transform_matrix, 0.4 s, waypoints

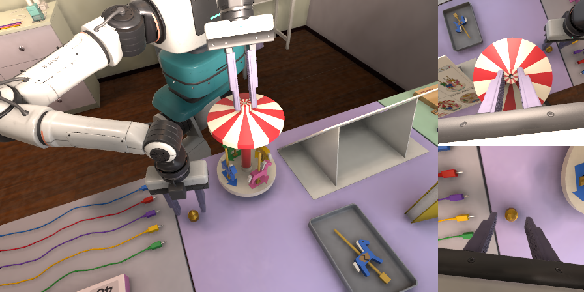R 342 -371 55, 0 0 -100, 67 74 0, 56. L 365 -172 285, 32 -26 -91, -62 -79 1, 25. Base. Camera 643 -498 629, -51 43 -75, 72 69 -9
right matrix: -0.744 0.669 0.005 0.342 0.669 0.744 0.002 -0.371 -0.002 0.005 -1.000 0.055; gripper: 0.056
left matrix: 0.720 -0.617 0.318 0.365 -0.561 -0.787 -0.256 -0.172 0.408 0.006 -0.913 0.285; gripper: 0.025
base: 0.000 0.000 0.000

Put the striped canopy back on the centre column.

right matrix: -0.743 0.670 0.005 0.342 0.670 0.743 0.002 -0.371 -0.002 0.005 -1.000 0.055
left matrix: 0.720 -0.617 0.318 0.365 -0.561 -0.787 -0.257 -0.172 0.409 0.006 -0.913 0.281; gripper: 0.000
